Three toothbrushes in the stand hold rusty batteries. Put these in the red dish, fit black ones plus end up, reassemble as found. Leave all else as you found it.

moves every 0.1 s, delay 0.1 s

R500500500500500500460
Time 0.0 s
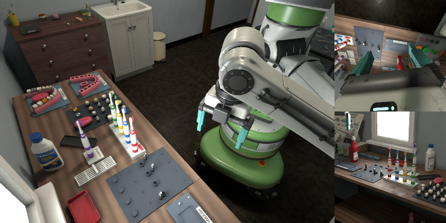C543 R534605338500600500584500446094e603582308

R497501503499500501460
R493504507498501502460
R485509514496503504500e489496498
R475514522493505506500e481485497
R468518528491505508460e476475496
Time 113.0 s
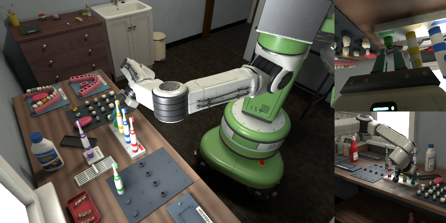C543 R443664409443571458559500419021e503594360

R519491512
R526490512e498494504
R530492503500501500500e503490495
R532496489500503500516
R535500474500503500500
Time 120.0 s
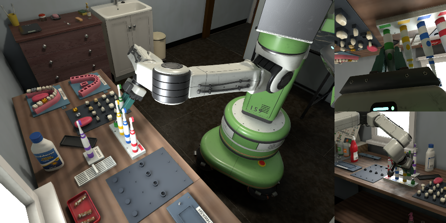C543 R450653413443571458559500419024e503581362

R482500487e503502493
R490500492e502500496
hold
hold
R500499500
hold
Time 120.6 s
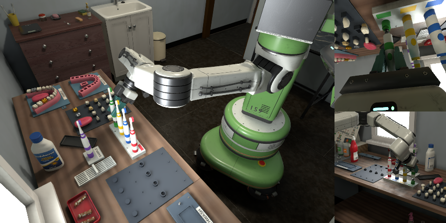C543 R443653408443571458559500419024e504582360

R500502500
R500506500
R500510500
R500511500
R500512500
R500511501
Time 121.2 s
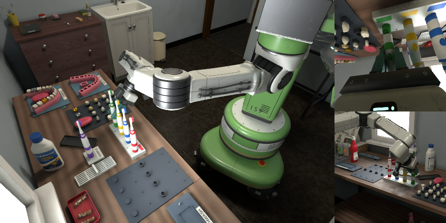C543 R443657408443571458559500419024e503584361

R500509501
R501511500
R501515500e499505501
R500517500501500499500
R500516500
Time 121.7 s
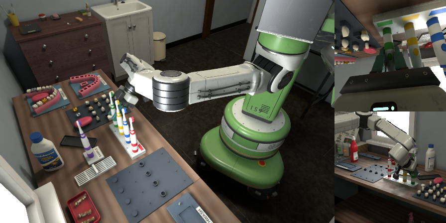C543 R443659408442569458559500419024e503586361

R501513500
R501509500
R501505500
R501504501
hold
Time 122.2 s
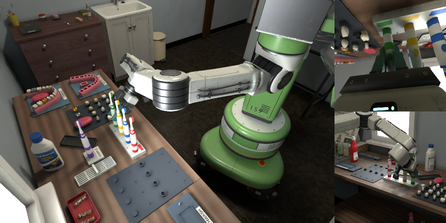C543 R442659408442570458559500419024e503586361

R500503501
hold
hold
R501503501501500499514
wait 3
R500502500
hold
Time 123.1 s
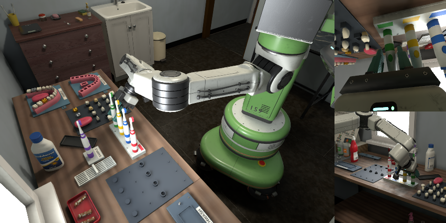C543 R443660408443570458559500419038e503586361

R502500502
R507500505
R515499511
R524496518e496496510
R530493523500500500527e495493513
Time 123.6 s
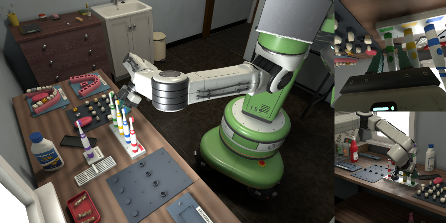C543 R447660411443571459559500419038e503587362

R532489524
R527489520
R518492513
R509496507
hold
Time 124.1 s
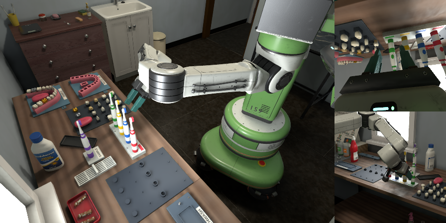C543 R460655421443571459559501419052e500584368

R501499501
hold
hold
hold
hold
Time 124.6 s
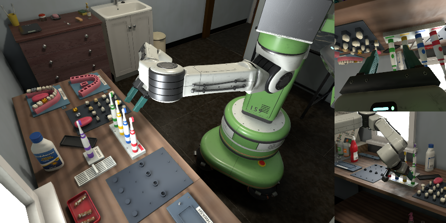C543 R461655422443571458559500419065e500584369

hold
hold
hold
hold
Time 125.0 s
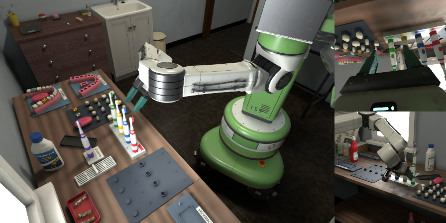C543 R461655422443571458559500419065e500584369

hold
hold
hold
R500500500
done
